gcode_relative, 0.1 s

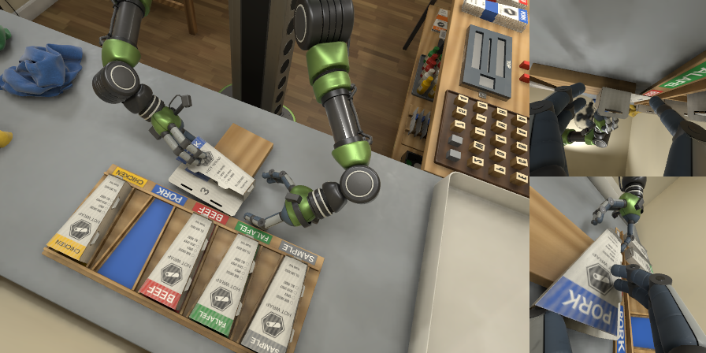R 516 274 81, 12 95 -28, 58 16 80, 37, tips 0 -54 146, 12 -1 140, -12 1 141. L 494 438 47, 9 -81 -59, 98 18 -9, 90, tips 0 54 146, 12 -52 146, -12 -53 147. Base. Camera 722 564 676, -40 -21 -89, -59 80 7

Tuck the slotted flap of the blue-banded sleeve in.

T1 G91 G1 X0.0 Y0.0 Z0.0 A0.0 B0.0 C0.0 S45.2
T2 G91 G1 X0.0 Y-0.5 Z-1.5 A0.0 B0.0 C0.0 S90.0
